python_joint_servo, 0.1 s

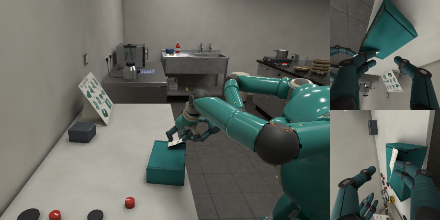R joints 94 40 -90 124 12 -85 -74, 514 11 150, 90 22 -38, -37 -7 -93, 40, tips 0 -29 145, 12 29 146, -12 27 147. L joints 90 74 -68 106 -85 60 98, 538 175 196, 38 -37 -85, 71 70 2, 40, tips 0 29 145, 12 -28 147, -12 -28 146. Torso joints 477. Base. Camera 357 1001 636, 26 -90 -36, -96 -28 2
right.servo_j([1.632, 0.698, -1.576, 2.159, 0.203, -1.477, -1.298])
right.gripper.move(0.040)
right.move_thumb(0.000, -0.029, 0.145)
right.move_index(0.012, 0.029, 0.146)
right.move_middle(-0.012, 0.027, 0.147)
left.servo_j([1.570, 1.297, -1.185, 1.851, -1.491, 1.048, 1.707])
left.gripper.move(0.040)
left.move_thumb(0.000, 0.029, 0.145)
left.move_index(0.012, -0.028, 0.147)
left.move_middle(-0.012, -0.028, 0.146)
torso.move(0.477)
base.move(0.000, 0.000, 0.000)

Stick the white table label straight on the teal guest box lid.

right.servo_j([1.631, 0.695, -1.576, 2.160, 0.202, -1.481, -1.297])
right.gripper.move(0.041)
right.move_middle(-0.012, 0.028, 0.147)
left.servo_j([1.569, 1.297, -1.185, 1.851, -1.491, 1.047, 1.706])
left.gripper.move(0.041)
left.move_thumb(0.000, 0.030, 0.145)
